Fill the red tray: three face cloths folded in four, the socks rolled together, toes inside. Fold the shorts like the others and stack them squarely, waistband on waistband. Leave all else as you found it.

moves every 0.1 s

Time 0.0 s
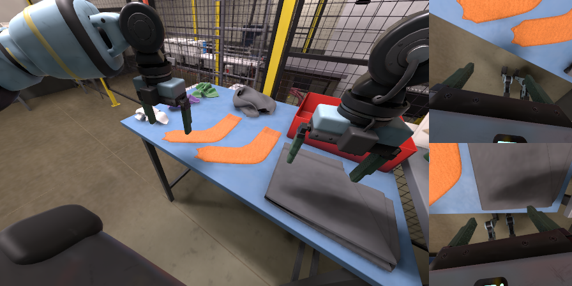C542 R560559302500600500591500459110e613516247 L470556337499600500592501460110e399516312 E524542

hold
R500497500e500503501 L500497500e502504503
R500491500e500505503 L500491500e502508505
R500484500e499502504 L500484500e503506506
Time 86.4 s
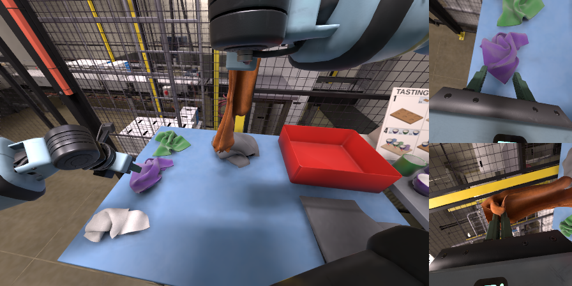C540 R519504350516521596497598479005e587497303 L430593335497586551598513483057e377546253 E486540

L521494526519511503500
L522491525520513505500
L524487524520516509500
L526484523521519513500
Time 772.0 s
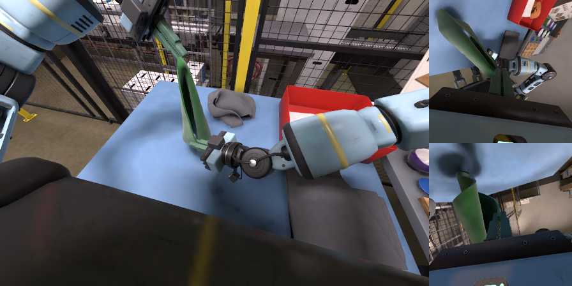C555 R485591321420534550447500415003e589523285 L484536341562570464572431491003e401533313 E514554

R510495499499500498500 L499500501497495502500
R520491499497500495500 L497500502495491505500
R524489499496500494500 L497499502494489506500
R523489498496500494500 L498500501494489506500
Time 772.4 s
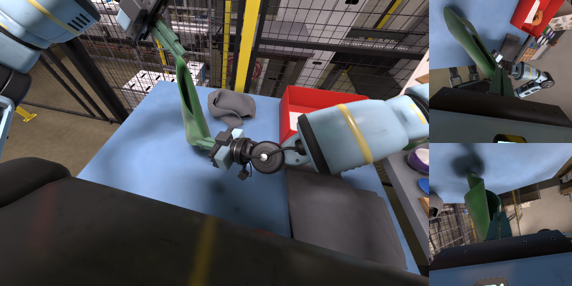C555 R492587321422541548447500415003e593516282 L483536342562571467576435503003e400532313 E514554

R523489498496500494500 L497501502494489505500
R523489499496500494500 L497500502494489505500
R522489499497500494500 L497499502495489505500
R522489500497500494500 L497500503495489506500
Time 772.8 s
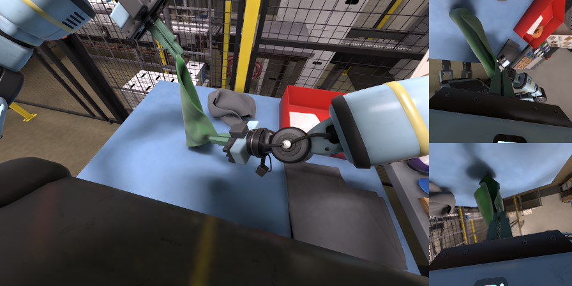C555 R503582320427550546447500415003e598504275 L482536343562573472579442521003e398530312 E514554

R521488504495500492500 L496503505494487506500
R519486508494501491500 L495505506494486505500
R517484510494501490500 L494506507495486505500
R517484510494501490500 L494507507495485505500
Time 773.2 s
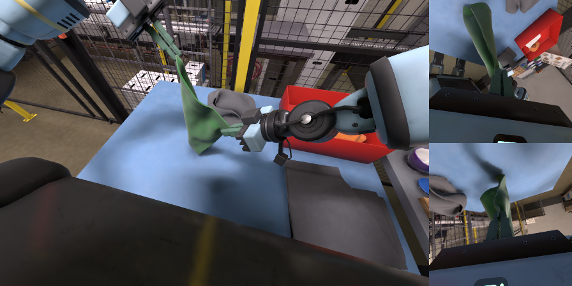C555 R511576323434562542446500416003e597492268 L480538345561576478577451542003e396529311 E514554

R518484510494501490500 L494507507495485505500
R519484510493502490500 L494506507495485505500
R518484511493502491500 L495506507495486505500
R517484511495501490500e489485490 L495507508495486505500
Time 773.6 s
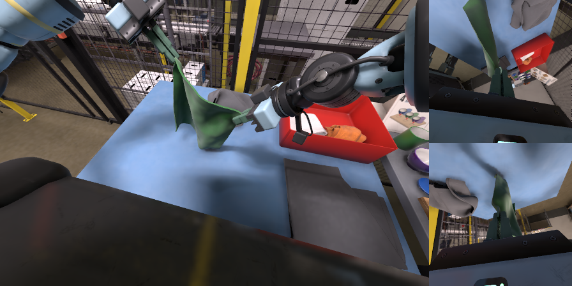C555 R520569327445575536444500417003e591481262 L478541349559580486568461562003e394529309 E514554

R513486510498498488500e488488493 L496507507496486505500e496495497
R510487510500495487500e487491496 L498506505498486504500e495494496
R508487511501494487500e487493499 L498506505499487504500
R508488511502493486500e488495500 L498507505498487504500
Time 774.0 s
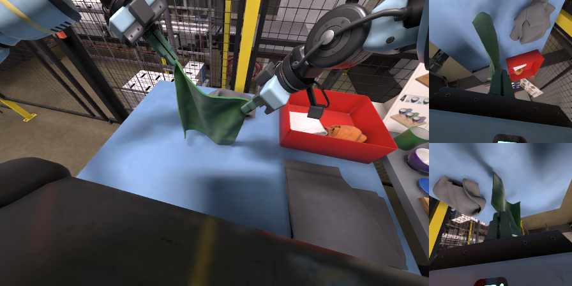C555 R525563332458585532450508414003e586477260 L476544351555583495556468577003e392527308 E514554

R508488511502493486500e490497501 L498507505498487503500
R508489510502494486500e491499502 L498507505498487503500
R508488511502494486500e492500503 L498506505499487504500
R509488511502493486500e493501505 L499507505498487504500
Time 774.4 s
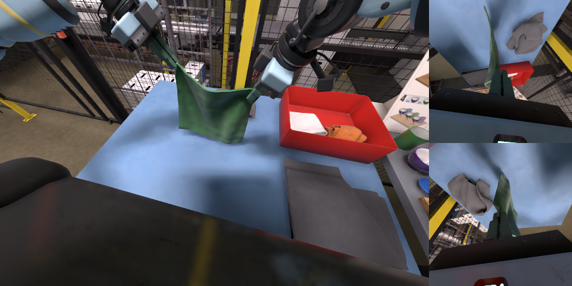C555 R528557336474591532462520410003e582476260 L475547353551586503541473587003e391526307 E514554

R509488511502493486500e493502505 L499506505498487503500
R508489510502494487500e494503505 L499506505499488503500
R504494506501497492500 L499504503499492502500
hold
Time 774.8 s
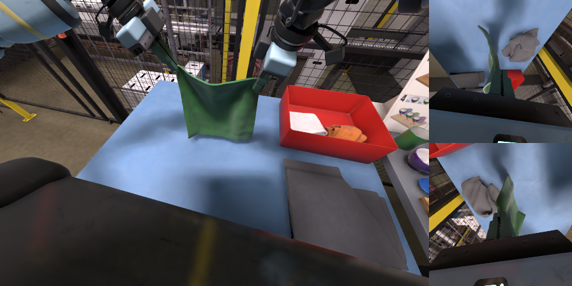C555 R531553340488594532474528408003e580477262 L475549355546588509527476593003e391525307 E514554

hold
hold
R502504505e506507506 L500504505499499501500
R505507510e510514512 L501507510497498502500
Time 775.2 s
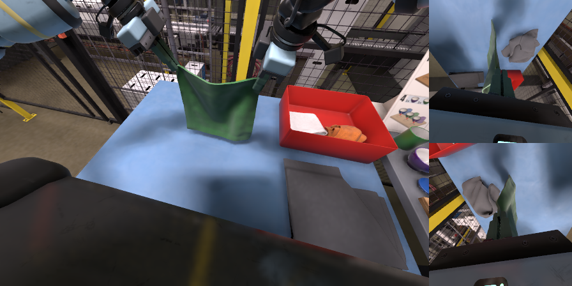C555 R532554341488594532474528408003e581478264 L475549356546588509526477594003e392525307 E514554

R506509513e511517513 L503509513496497502500
R505510512e510516512 L502509511497497502500
R503513505e510514509 L500513504
R499516496e510512506 L499516497
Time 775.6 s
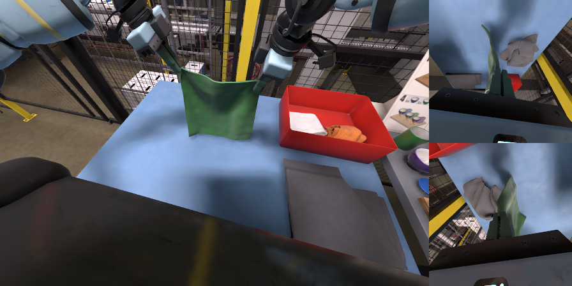C555 R534559345488594532473528408003e585485268 L476554360543590507523482595003e395526309 E514554

R496515486e513509502 L496515486
R494511478e515506498 L494511478
R494509475e514504497 L493509475499500500500
R494509475e512504497 L494509475
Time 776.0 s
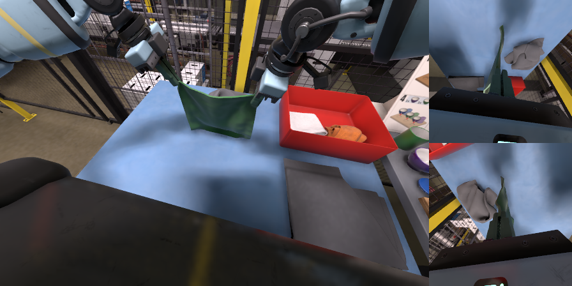C555 R532564337488594532473528408003e591488268 L474560352543590507523482596003e389529306 E514554

R495507476e511503497 L494507476
R495509476499499500500e511506499 L494509477
R495511478e510508501 L494510478498500500500
R495514479e509511503 L495514478496499501500
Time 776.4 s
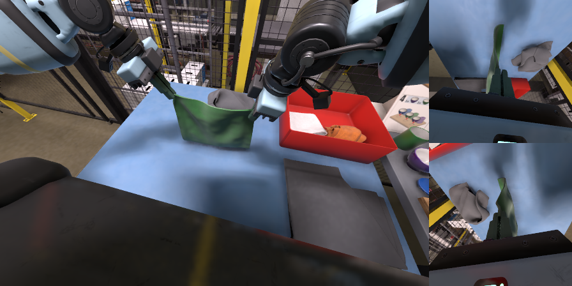C555 R529568327488594532474528408003e596491268 L471564342543590506523483596003e383530301 E514554

R494515480e507511504 L495516479495499501500
R495516479e503506502 L495516480495500502500
R495516479e500502501 L495515480495500502500
R495515479e502506503 L494515479495499501500
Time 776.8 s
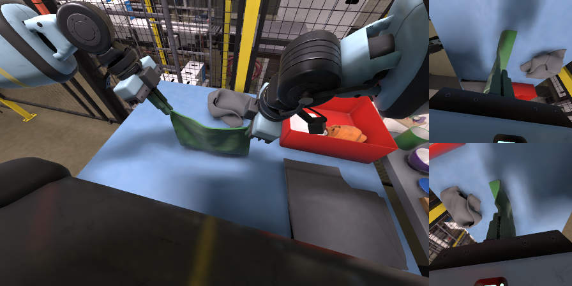C555 R527575318488594532474528408003e597493269 L469571332541591500523490597003e379532298 E514554

R495517480e503513507 L495517480
R495519482e501511507 L495520481
R496520482 L495520482
R496520481 L495519482
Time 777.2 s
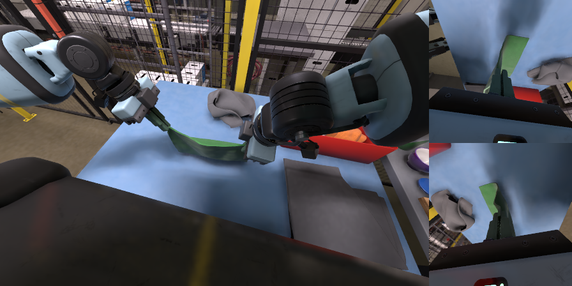C555 R525583309488594532474528407003e598498271 L467579324541591498522492597003e375535293 E514554

R495519481 L495519481
R495520482 L495520482
R496520484498500500500 L496519484
R497518486495500501500 L497519486
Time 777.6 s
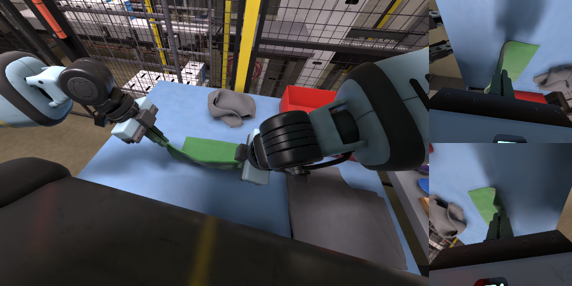C555 R523592301487594531474527407003e595501275 L465587316541591498522492597003e371538288 E514554

R497518486494499501500e498508506 L496518486
R497517487495499501500 L497516487
R498510492 L498510492
R499503497498500500500
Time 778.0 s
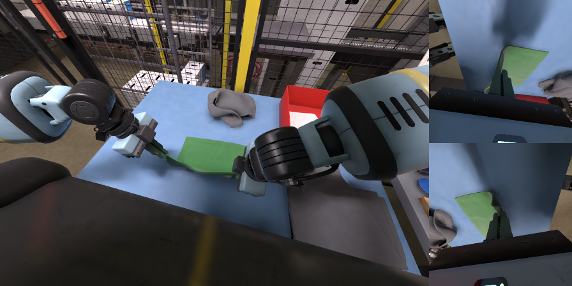C555 R522598296486596524474520405003e594505277 L464594311541591498522492597003e369540285 E514554

R500500500499500500500
hold
hold
hold
R502499507497499501500 L501499506498501501500
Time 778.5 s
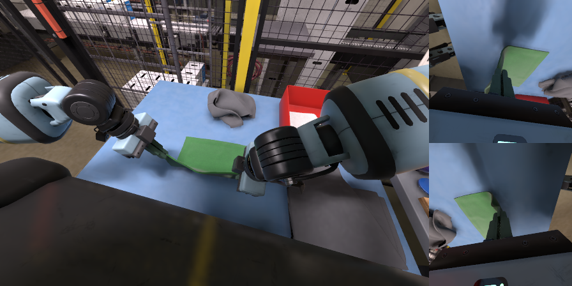C555 R521599296486596524474519405003e594505277 L464594311541591498522492597003e369540285 E514554

R504498514494499502500 L503499512496501501500
R505498517493500502500 L505498515495501501500
R505498516493499502500 L504498514495501501500
R505498516494499502500 L504498514496501501500
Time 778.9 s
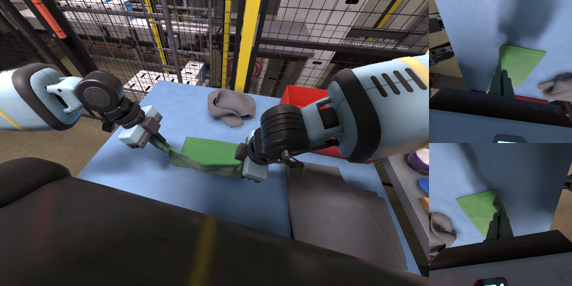C555 R523598303483598514475510404003e598508276 L465593316539591491524500597003e373540291 E514554

R505499516494499502500 L504499514496501501500
R505502517493499503500 L505502516495501501500
R505505518492499503500 L505506517493501501500e515500516
R505507518492500502500 L505508518493501501500
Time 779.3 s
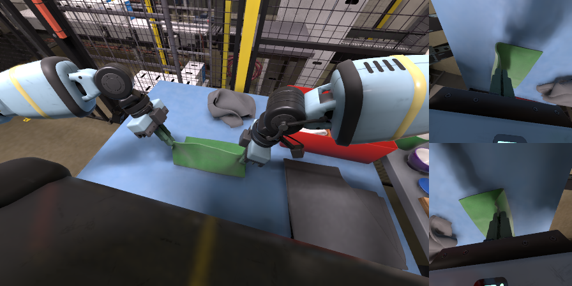C555 R526598310479598503476498403003e601514277 L467594323538591482526508596003e379541297 E514554

R504507517493499502500 L504507519494501501500
R504507517493499502500 L504508518494501502500
R505508517492499502500 L505508518493502502500
R505510516493499502500e493515507 L505511517493502501500
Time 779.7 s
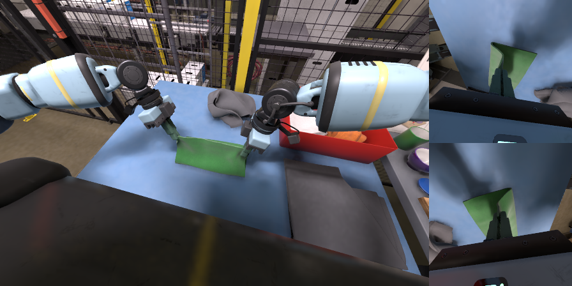C555 R528602318476597491478486404003e600522280 L469598332535589472527518594003e386542304 E514554

R504512515493500502500 L505513516494501501500
R504512513493500501500 L504514514494501502500
R504513513493499501500 L504515514494501502500
R504513514494499501500 L504515515494501501500
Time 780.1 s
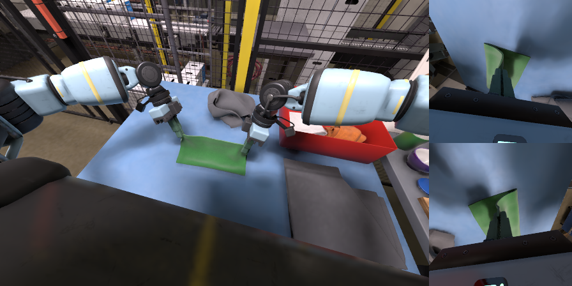C555 R530607324474595481479475405003e596530284 L471604338533587463529528592003e395546310 E514554

R504513513494499500500 L504514515494502501500
R503512511495499500500 L504515512494502502500
R503512509496500501500 L503515509495501502500
R503513508496500501500 L502515508496501501500
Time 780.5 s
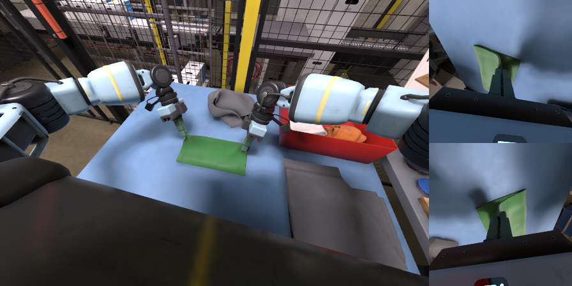C555 R531613329474593473480467408003e591537286 L472610344530584454530537588003e404550314 E514554

R503513508496500500500 L502516508496501501500
R502512508497499500500 L502516508496501502500
R503511507497499500500 L502515508496501502500
R502507504 L502509504
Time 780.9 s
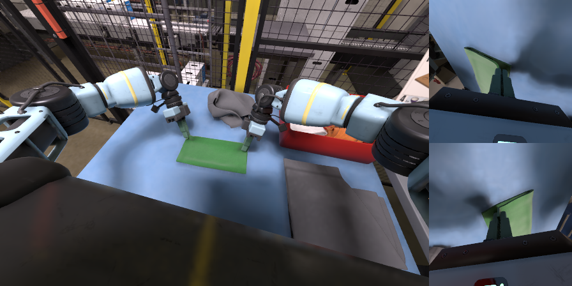C555 R533618333474591468481462409003e585543288 L473617347528581449530543585003e412554317 E514554

hold
R500500500500500500500
hold
hold
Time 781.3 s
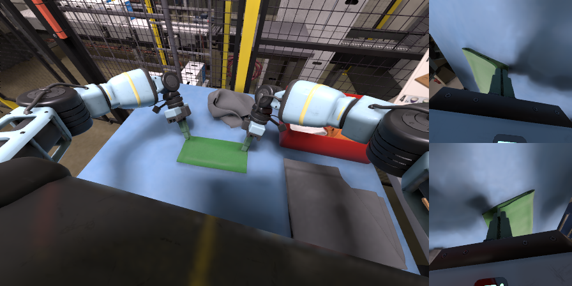C555 R533619333474591467481462410003e584544288 L474618348527581448530544585003e413554317 E514554

R502501502 L500501501
R504501502 L500502502500500500510
R503501501 L500501501500500500508
hold
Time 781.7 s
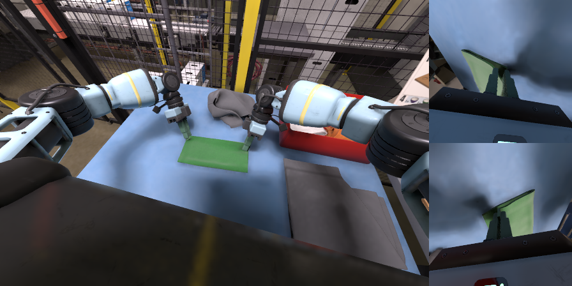C555 R534619333474591467481462410003e584544288 L474618348527581448531543585012e413555317 E514554

L500500500500500500497
hold
L500500500500500500503
L500500500500500500513
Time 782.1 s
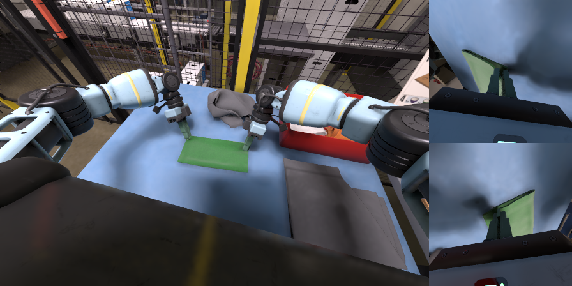C555 R534619333474591467481462410003e584544288 L474618348527581448531543585009e413555317 E514554

hold
R500500500500500500510 L500499500501500499503
R500500500500500500508 L498493502505503497500e492492500
R500500500500500500513 L495487505509507495503
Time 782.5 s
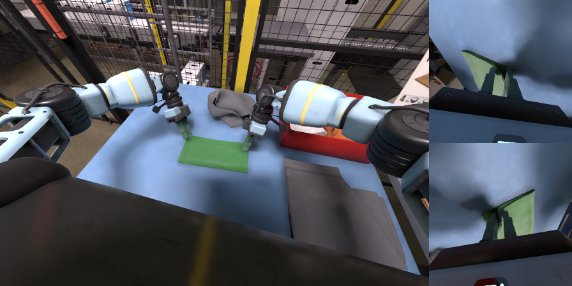C555 R534619333474591467481462410013e584544288 L473617348528582451533540585024e412553317 E514554

R500499500 L494483506511508495500
R500498501500500500509 L494484505512508495500
R501495502501499500500 L494486502511510494500
R502492503502498501500 L494490498511511495503
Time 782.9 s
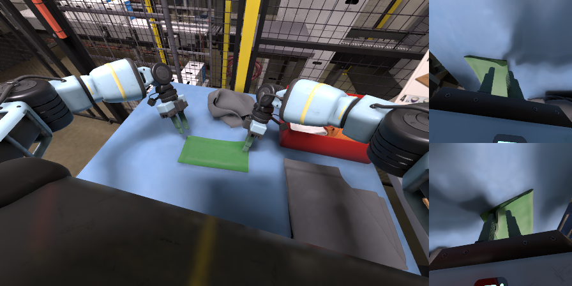C555 R534618334474591468481462409024e585543288 L470610350529587461547522585027e404549315 E514554

R503490503503498501500 L493491497511511496500
R503489503503498501500 L493491497511512495500
R503489503503497501500 L493491497511512495500
R503490503503497500504 L492492497510511496503
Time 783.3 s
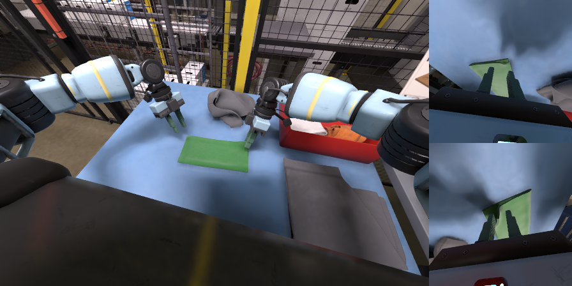C555 R535613335474592471486466407024e587540287 L467606349529591472563504577030e397547311 E514554

R503490503503498500500 L493492497510511496500
R504490503503497501500 L493492496510512496500
R508490498504492501500 L494495496509512497500
R512490491506487500504e517485493 L496499496507512498500e494495496
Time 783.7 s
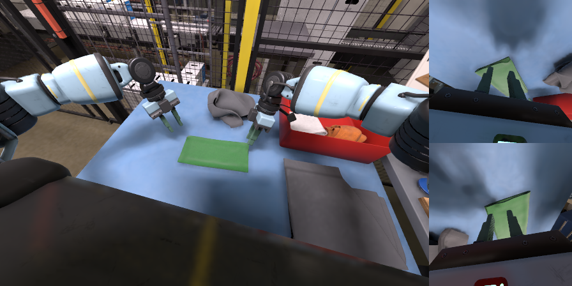C555 R538609336475593474492471405028e590537286 L464603347530593480576489564033e391545307 E514554

R514490488508485500500e521485491 L497501496506512499500
R515491489508485501500e521486490 L497500496506511500500
R514491489507485501500e520488489 L497500496505511500500
R514491488507485500504 L496500496505512500503
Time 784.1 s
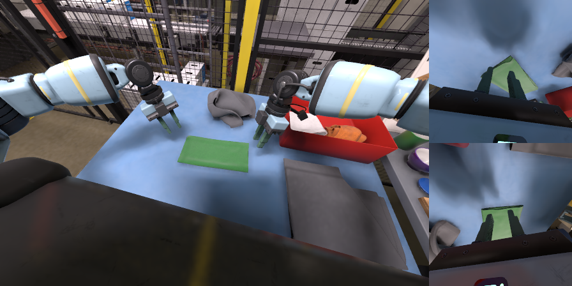C555 R544605330480596480515483403032e599531282 L463603345528595483586483549033e389544306 E514554

R514490489507485501500 L496500496506512500500
R514491489507485501500 L497500496506511499500
R515490489507485500500 L497500496506511499500
R515490488507485500503 L497500496506512500500
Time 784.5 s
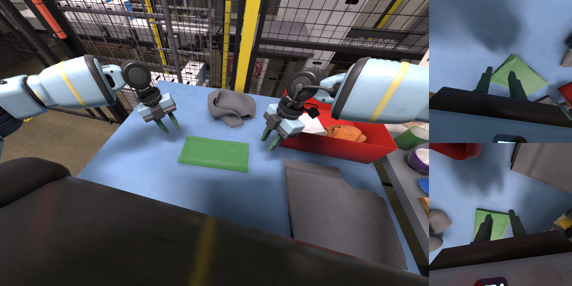C555 R550600326483598487538494408036e608527276 L461603344526596487593479531036e387544304 E514554

R514491488507485501500 L497500496506512500500
R514491489507485501500 L496500496505512499500
R514491489508485500500 L496500496505512499500
R514491489508485500504e518493482 L497500497506511500500
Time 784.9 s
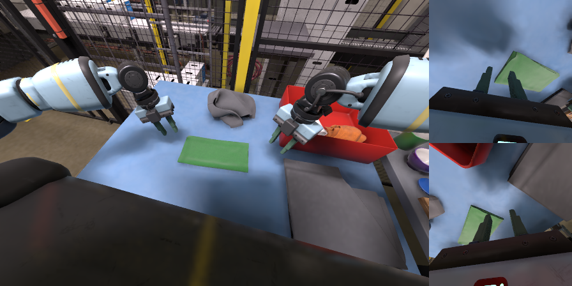C555 R556596320484599494558505419039e617525269 L460603342525596490597476511036e384544302 E514554

R514490489507485501500e517492482 L497500496506511500500
R514491488507486501500 L497500496506512499500
R514491488507485500500 L497499496506512499500
R514492490506486500500 L497500496505511500500
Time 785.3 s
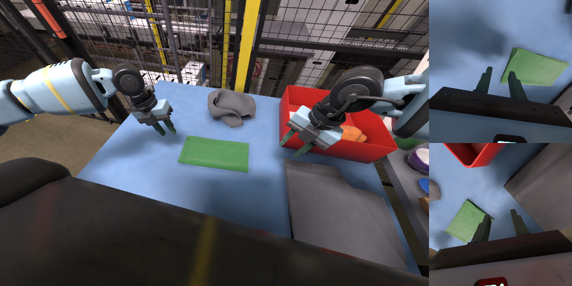C555 R563592315484599502575514435043e624522260 L459603340524597495597476491036e382544300 E514554

R508494494504492500500 L498500498503506500500
R503498498501497500503 L499501499501502500500
hold
L500500500
